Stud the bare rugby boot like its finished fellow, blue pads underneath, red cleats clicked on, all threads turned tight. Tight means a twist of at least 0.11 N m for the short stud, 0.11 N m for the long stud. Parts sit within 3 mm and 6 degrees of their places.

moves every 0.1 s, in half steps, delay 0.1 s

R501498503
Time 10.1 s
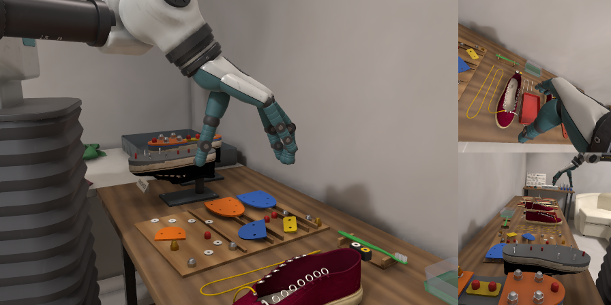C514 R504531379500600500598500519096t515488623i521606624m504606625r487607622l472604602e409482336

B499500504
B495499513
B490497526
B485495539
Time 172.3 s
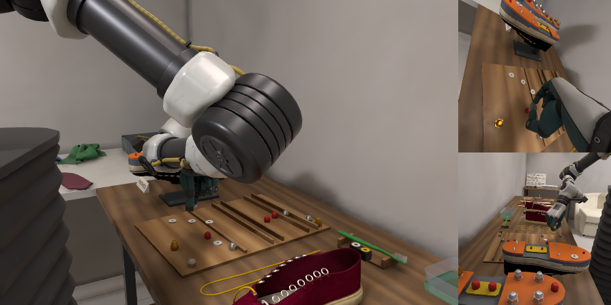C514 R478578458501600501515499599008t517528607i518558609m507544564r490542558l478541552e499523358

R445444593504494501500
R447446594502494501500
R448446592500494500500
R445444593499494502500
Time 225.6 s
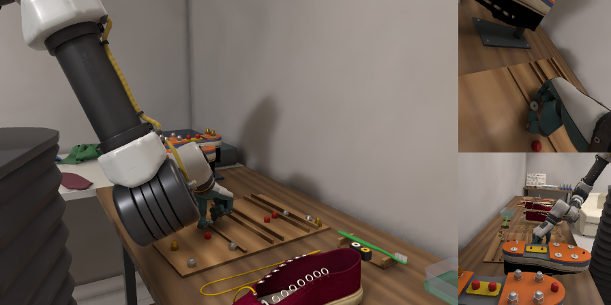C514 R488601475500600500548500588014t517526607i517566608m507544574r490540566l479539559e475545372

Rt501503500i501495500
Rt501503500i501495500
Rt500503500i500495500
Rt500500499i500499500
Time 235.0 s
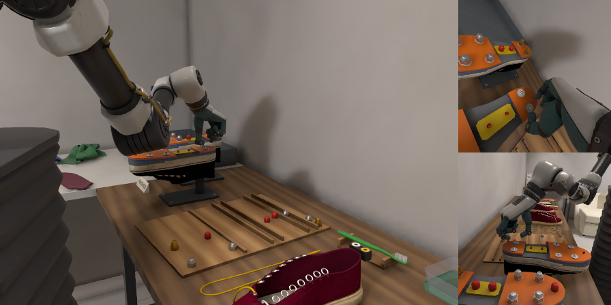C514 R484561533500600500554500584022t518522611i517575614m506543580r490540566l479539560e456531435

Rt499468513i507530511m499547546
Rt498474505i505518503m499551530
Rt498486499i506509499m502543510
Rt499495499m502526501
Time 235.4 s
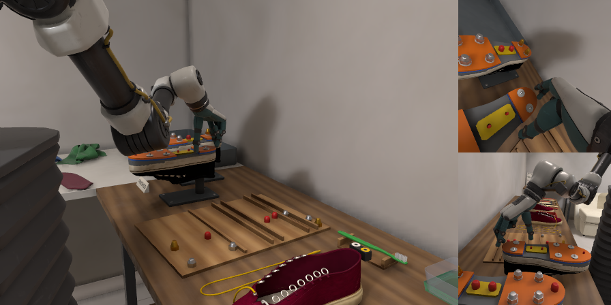C514 R484561533500600500554500584094t516490624i522602626m505596626r490540566l479539560e456531435

R499498497m502511499
hold
R499494497t500504501i500495501m500495500
R499480496t500511501i500488501m500488500
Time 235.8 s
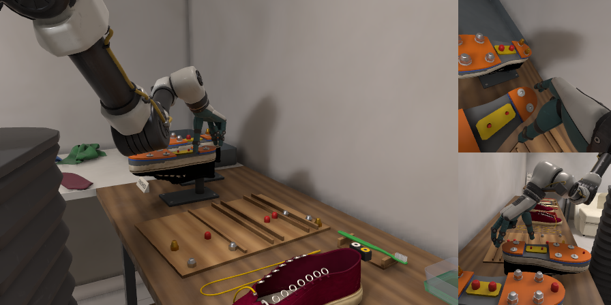C514 R484562533500600500554500584096t516489623i524604625m507606625r490540566l479539560e456531435

R498464493t499515501i500488500m500488500
R500460477t499513500i500493499m500488500
R500470453502500501500t500512500i500492499m500488500
R501490426502498501500t500513500i500488500m500488500
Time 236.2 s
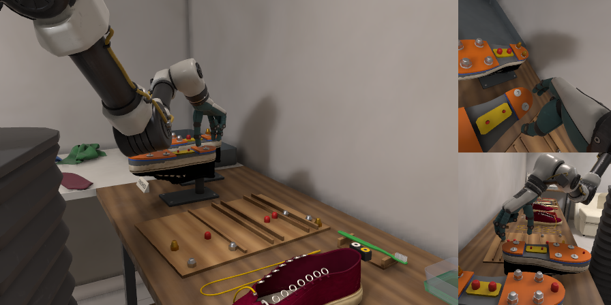C514 R485556529500600500554500584070t515505624i524591625m506590625r490540566l479539560e459533432

R502508405t500514500i500488500m500488500
R504522395500498500500t500512500i500488500m500488500
R503530391500498500500t500510500i500488500m500488500
R501534392500496500500t500509500i500488500m500488500
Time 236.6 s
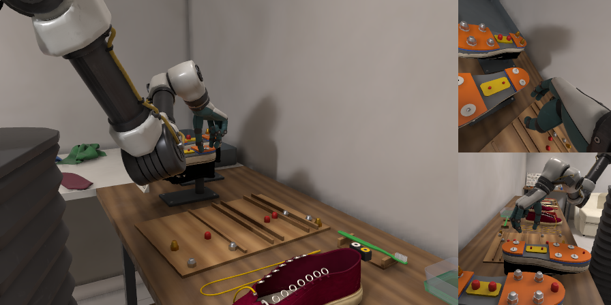C514 R486560509500600502553499585039t515520624i524575626m506574625r490540566l479539560e468542412

R502538394t500502499i500498499m500498499
R501540396498498499500t502520495i499490498m499490497r500500498l500500498
R501542396498498499500t500503500i500497500m500497500r499500500l501500500
R501544398498496499500l501500500
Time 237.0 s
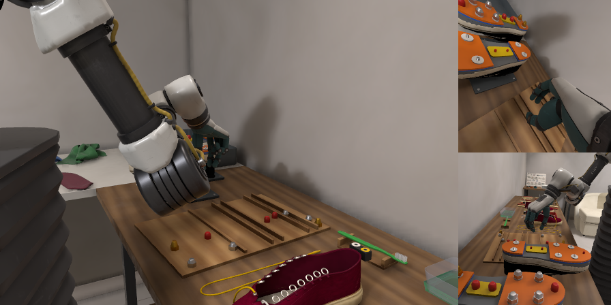C514 R486567490501600501551498586019t516532622i523566624m506566624r490540565l479539559e477543394

R501544398t500508498i499496499m500496499r499500500l501500500
R500548400497498501500t500497501i500500501m500500501r500500501l500500501
R501550404497498501500i500501501l499500500
R501558415497496501500i501503501l500500501
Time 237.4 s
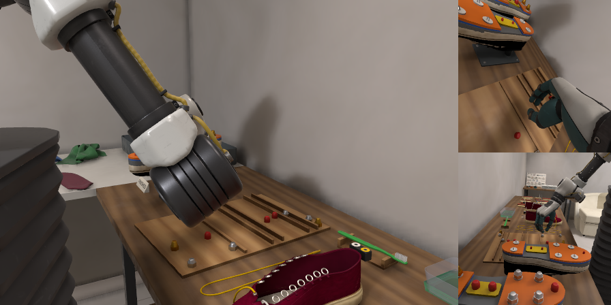C514 R487577469501600500550499587016t515533623i523564625m506564625r490540566l479539560e488537371

R501560432
R500556460500498500500m500501500l501500500
R497546484
R498528499
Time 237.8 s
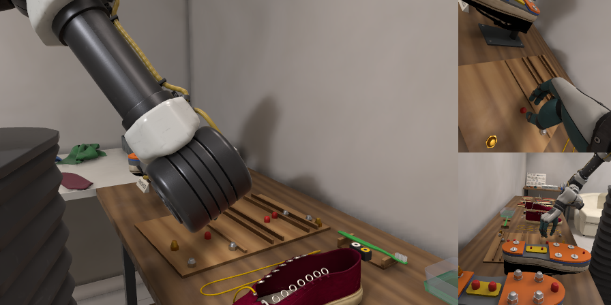C514 R487589457500600500548500588023t515528625i524566626m506566626r490540566l479539560e490532357

hold
hold
hold
hold
hold
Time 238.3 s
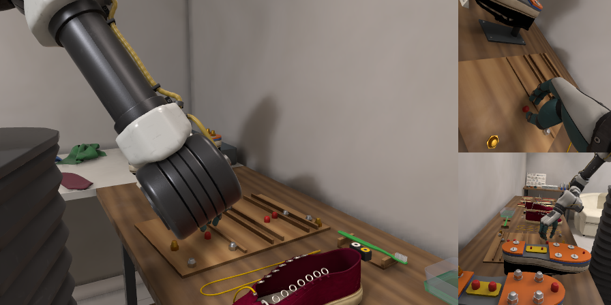C514 R488591457500600500548500588023t515528625i524566626m506566626r490540566l479539560e487534356

hold
R496498505
hold
hold
hold
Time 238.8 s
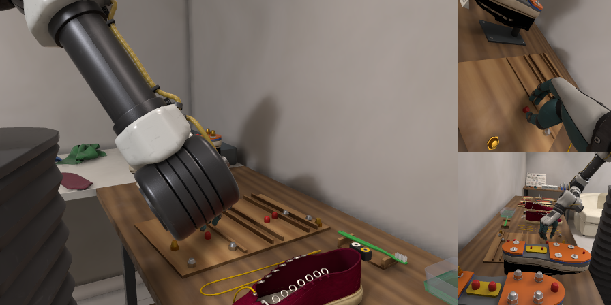C514 R487591457500600500548500588023t515528625i524566626m506566626r490540566l479539560e487534356

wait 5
R497508503
R497518503
R497522503
R497520503
R497516501
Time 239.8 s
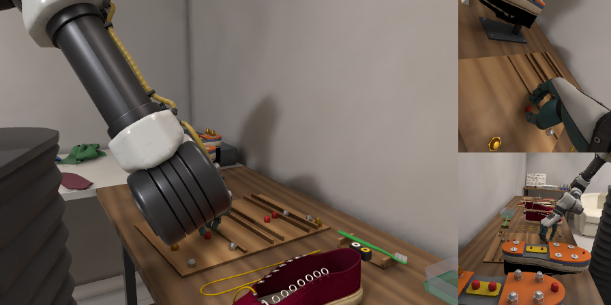C514 R487594458500600500548500588023t515528625i524566626m506566626r490540566l479539560e484536356

R499512502
R499508502
hold
R498500499
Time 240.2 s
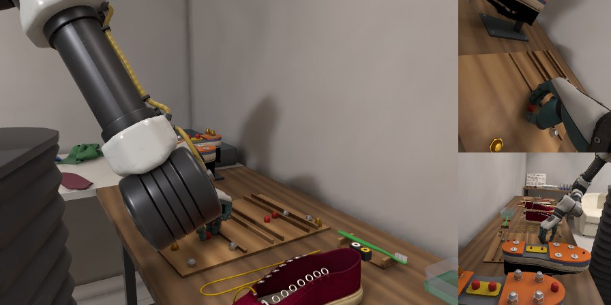C514 R487597458500600500548500588023t515528625i524566626m506566625r490540566l479539560e482538357

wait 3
Rm500501500
Rt500505500i500494500m500495500
hold
Rt500506500i500494500m500495500
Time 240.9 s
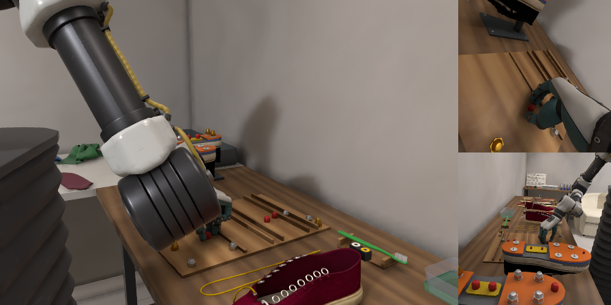C514 R487598458500600500548500588019t515529625i524563626m506563625r490540566l479539560e482538356

Rt500506500i500494500m500495500
Rt500505500i500494500m500495500
Ri500494500m500495500
Rt500504499i499498499m500499499
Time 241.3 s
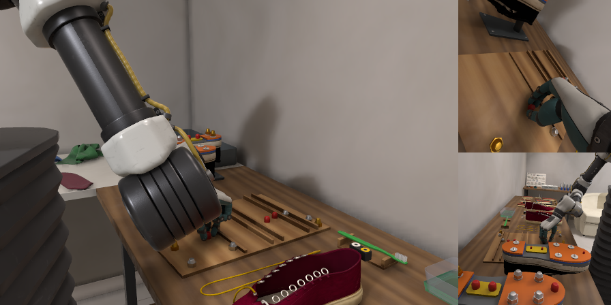C514 R487597458500600500548500588010t515533625i524557626m506558626r490540566l479539560e482538356

Rt500509497i499497498m500497498r500500499l500500499
Rt501514495i498496497m500496497r500500497l500500497
Rt501514495i499494498m500494497l501500497
Rt501513496r500500497
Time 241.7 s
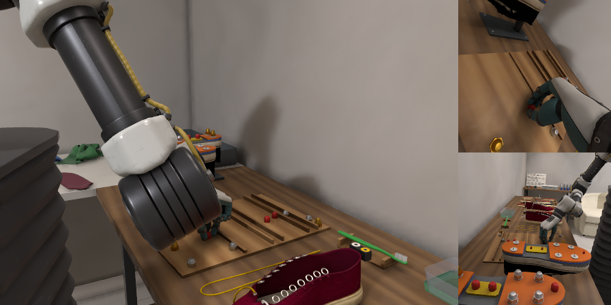C514 R487598458500600500548500588008t515534625i524556625m506558625r490540565l479539559e482538356

Rr500500497l501501497
Ri498494498
R497494501r500500497l500500498
R497490501r500500497l500500498
